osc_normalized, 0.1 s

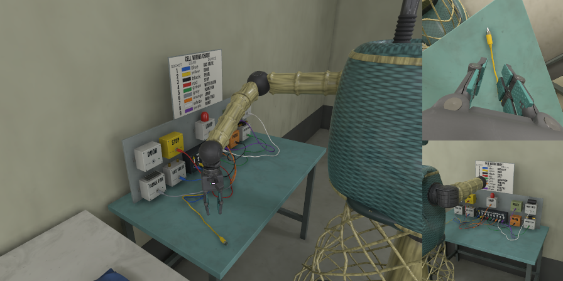R 516 300 116, -7 7 -99, 73 69 0, 32. Base. Camera -26 971 775, 58 -71 -40, -79 -61 -3

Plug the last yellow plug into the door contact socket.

[-0.050, 0.030, -0.052, 0.000, 0.000, 0.152, 0.43, 0.000, 0.000, 0.000]
